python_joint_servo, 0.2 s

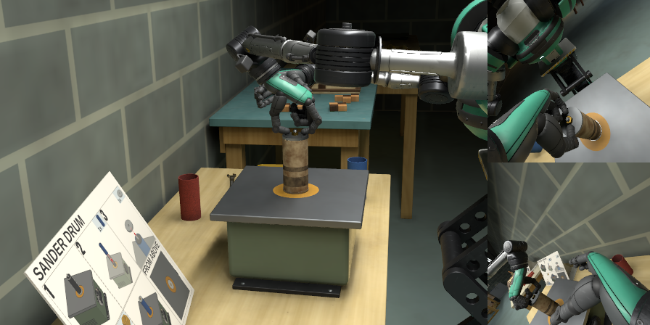R joints 33 55 -18 85 133 -64 9, 522 -227 337, -26 95 -18, 96 27 -1, 96, tips 15 -12 123, 21 106 124, 4 106 125, -13 107 122, -28 104 102. L joints 100 7 -95 59 127 -110 -122, 454 4 285, -1 0 -100, 100 3 -1, 12, tips 17 -28 107, 17 -66 108, 7 -44 74, -10 -40 66, -21 -39 59. Torso joints 265. Base. Camera 237 1272 633, 24 -92 -30, -97 -24 -4
right.servo_j([0.583, 0.952, -0.321, 1.481, 2.321, -1.117, 0.154])
right.gripper.move(0.096)
right.move_thumb(0.015, -0.012, 0.123)
right.move_index(0.021, 0.106, 0.124)
right.move_middle(0.004, 0.106, 0.125)
right.move_ring(-0.013, 0.107, 0.122)
right.move_little(-0.028, 0.104, 0.102)
left.servo_j([1.753, 0.127, -1.660, 1.027, 2.222, -1.926, -2.126])
left.gripper.move(0.012)
left.move_thumb(0.017, -0.028, 0.107)
left.move_index(0.017, -0.066, 0.108)
left.move_middle(0.007, -0.044, 0.074)
left.move_ring(-0.010, -0.040, 0.066)
left.move_little(-0.021, -0.039, 0.059)
torso.move(0.265)
base.move(0.000, 0.000, 0.000)

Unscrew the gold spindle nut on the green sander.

left.servo_j([1.753, 0.126, -1.661, 1.026, 2.222, -1.926, -2.125])
left.gripper.move(0.005)
left.move_thumb(0.017, -0.033, 0.107)
left.move_index(0.017, -0.061, 0.108)
left.move_middle(0.007, -0.044, 0.075)
left.move_ring(-0.010, -0.040, 0.065)
left.move_little(-0.021, -0.040, 0.059)
